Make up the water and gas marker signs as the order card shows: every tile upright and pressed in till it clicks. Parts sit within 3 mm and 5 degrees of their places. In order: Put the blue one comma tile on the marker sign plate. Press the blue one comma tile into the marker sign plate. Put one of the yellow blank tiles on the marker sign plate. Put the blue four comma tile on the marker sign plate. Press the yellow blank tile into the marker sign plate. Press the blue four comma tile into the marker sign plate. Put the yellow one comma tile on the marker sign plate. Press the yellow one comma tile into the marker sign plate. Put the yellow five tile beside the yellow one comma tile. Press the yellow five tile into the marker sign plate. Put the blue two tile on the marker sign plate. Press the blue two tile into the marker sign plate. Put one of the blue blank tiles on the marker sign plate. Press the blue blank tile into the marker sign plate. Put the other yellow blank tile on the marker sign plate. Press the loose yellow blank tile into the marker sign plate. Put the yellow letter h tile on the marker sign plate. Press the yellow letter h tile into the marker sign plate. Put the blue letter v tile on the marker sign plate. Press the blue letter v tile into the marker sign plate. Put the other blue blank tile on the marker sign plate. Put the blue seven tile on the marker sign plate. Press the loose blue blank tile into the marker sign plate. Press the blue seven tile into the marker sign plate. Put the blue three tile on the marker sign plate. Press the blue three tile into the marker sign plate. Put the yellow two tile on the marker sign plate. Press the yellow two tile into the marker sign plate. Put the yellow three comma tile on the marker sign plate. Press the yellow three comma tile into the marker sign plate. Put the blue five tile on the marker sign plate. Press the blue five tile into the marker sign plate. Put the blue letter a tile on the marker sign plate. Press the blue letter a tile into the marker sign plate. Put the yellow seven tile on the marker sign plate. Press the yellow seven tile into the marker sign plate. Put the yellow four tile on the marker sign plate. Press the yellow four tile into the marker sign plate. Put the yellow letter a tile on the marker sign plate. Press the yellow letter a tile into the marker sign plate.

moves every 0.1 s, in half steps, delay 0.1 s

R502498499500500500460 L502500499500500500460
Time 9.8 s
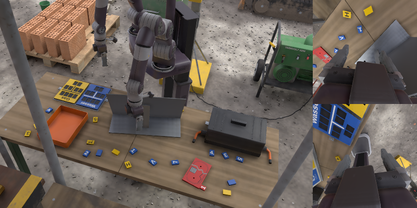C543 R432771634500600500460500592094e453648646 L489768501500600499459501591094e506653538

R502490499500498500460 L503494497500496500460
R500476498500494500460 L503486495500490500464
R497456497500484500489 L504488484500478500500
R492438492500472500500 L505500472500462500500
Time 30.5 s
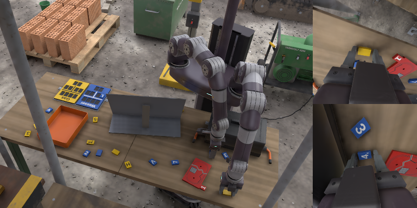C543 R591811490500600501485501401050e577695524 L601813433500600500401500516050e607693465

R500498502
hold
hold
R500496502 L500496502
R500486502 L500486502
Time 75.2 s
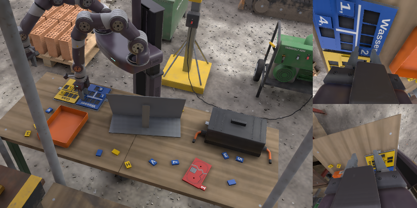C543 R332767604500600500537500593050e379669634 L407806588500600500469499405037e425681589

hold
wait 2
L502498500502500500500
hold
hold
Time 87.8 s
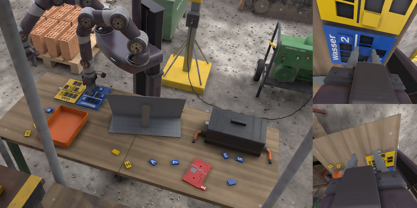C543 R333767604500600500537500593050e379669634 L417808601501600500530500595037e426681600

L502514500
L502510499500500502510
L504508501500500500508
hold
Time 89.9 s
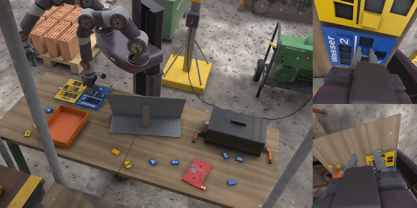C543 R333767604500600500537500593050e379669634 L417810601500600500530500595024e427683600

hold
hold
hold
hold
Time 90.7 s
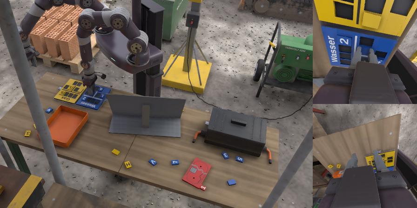C543 R332768604500600500537500593050e379669634 L417810600500600500530500595024e426683600

L502462451500488500500
L498462430500482500500
L498466413500476500500
L497468403500474500500
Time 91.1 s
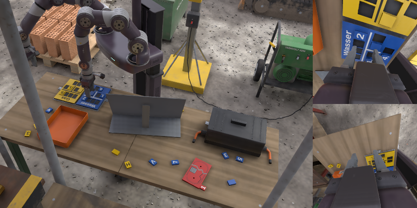C543 R333767604500600500536500593050e379669634 L416802589500600500520500598050e426676591

L495472410500476500500
L496480429500480500500
L501486445498484500500
L502488449498486500500
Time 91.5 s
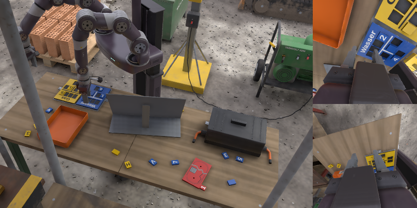C543 R333767604500600500537500593050e379669634 L415798571500600500504500600050e429672577

L500488451500486500500
L498486442500484500500
L499480411500476500500
L502478379500466500500
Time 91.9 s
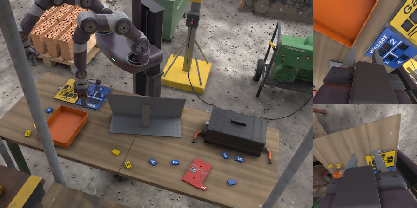C543 R333767604500600500537500593050e379669634 L415795559500600500492500600050e432670569

L512482363498462500500
L523492362498462500500
L534506366498462500500
L544516369498462500500
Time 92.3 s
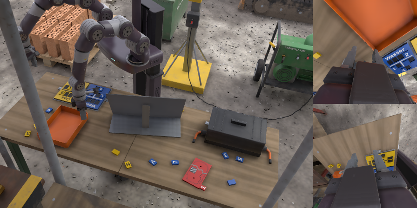C543 R333767604500600500537500593050e379669634 L417792530500600501466499594050e440671553

L559522376498462500500
L575524384498462500500
L594524401496462499500
L608522419496462499500
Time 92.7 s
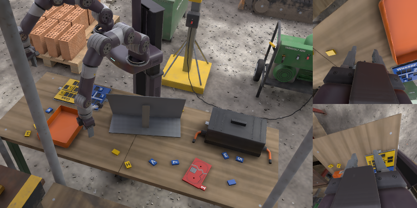C543 R333767604500600500537500593050e379668634 L430797505500600501441499581050e450679537

L612520438498462500500
L607518456498464500500
L593520471499470498500
L575518479499474498500
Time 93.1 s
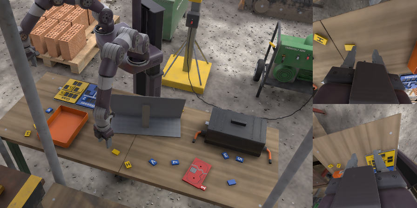C543 R333767604500600500537500593050e379668634 L453802492500600501422499563050e464684527

L554518488498482500500
L536518496498488500500
L518512500
L508506500
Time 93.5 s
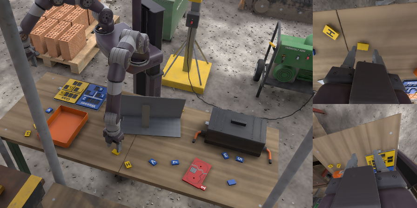C543 R333767604500600500537500593050e379669634 L463806489500600501415499553050e472687523

hold
hold
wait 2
L499498504500498500500
hold
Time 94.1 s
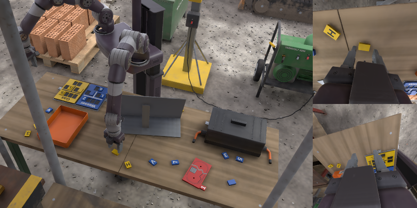C543 R333767604500600500537500593050e379669634 L464807489500600500415500553050e473688523

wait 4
L500496502
hold
hold
hold
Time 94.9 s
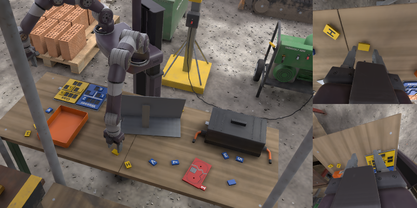C543 R333767604500600500537500593050e379669634 L464806489500600500415500552050e472688523

L502508500
L504518499498498500500
L504522499
L502520500
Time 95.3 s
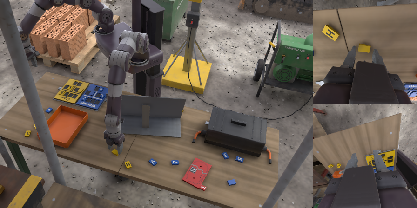C543 R333767604500600500537500593050e379669634 L464809489500600500414500552050e472690522

L500516502500500500500
L500508502
hold
L501498502500500500476
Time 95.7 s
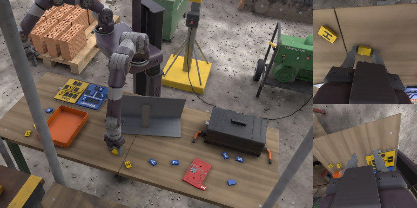C543 R333767604500600500537500593050e379669634 L464812489500600500414500551050e472693522

hold
hold
hold
L500496502
L500486502
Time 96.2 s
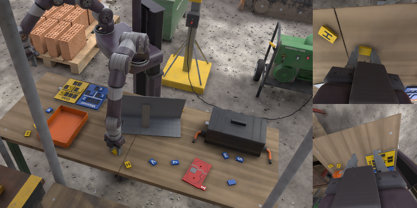C543 R333767604500600500537500593050e379669634 L464812489500600500414500551037e472693522

L497474503
L484468506500502500500
L467466509500506500500
L443466515500510500500
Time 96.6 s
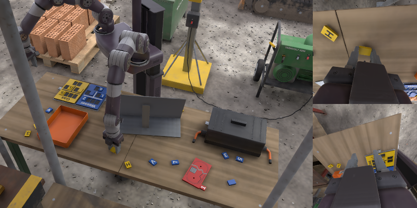C543 R333767604500600500537500593050e379669634 L462808489500600500415500552037e471690523

L419466522500516500500
L397466535500524500500
L385466549500530500500
L387470567501534502500
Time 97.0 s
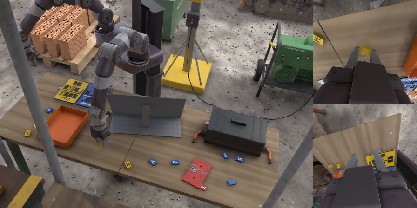C543 R333767604500600500537500593050e379669634 L443801494501600499423501564037e461684528

L394474581501534502500
L408478599501534502500
L423482613502536500500
L437484623502536500500
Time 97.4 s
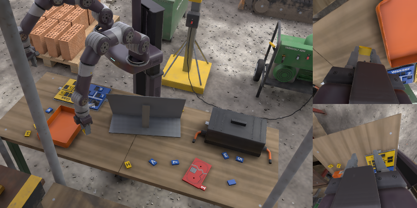C543 R333767604500600500537500593050e379668634 L422796512501600499441501581037e447679539

L445488627502534500500
L450490630502534500500
L452494630502534500500
L454498631502536500500
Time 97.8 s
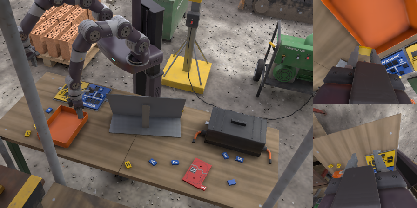C543 R333767604500600500537500593050e379669634 L410793539501600499464501593037e437673555

L455504629502536500500
L458510630504534501500
L462514633504534501500
L464518633502536500500
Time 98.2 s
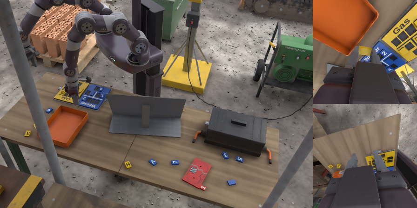C543 R333767604500600500537500593050e379669634 L401795566501600499488501599037e428673573

L467522630501536502500
L472524623501534502500
L475524611504534501500
L479524594504530501500
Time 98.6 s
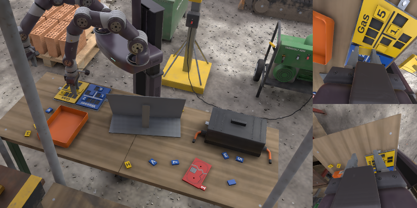C543 R333767604500600500537500593050e379669634 L394800593500600499513501599037e423677592

L486524577502524500500
L491522555502518500500
L494520535502512500500
L496514517
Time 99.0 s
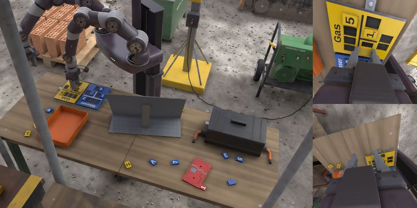C543 R333767604500600500537500593050e379669634 L391804608501600500530500596037e420683603

L501508506
hold
hold
hold
hold
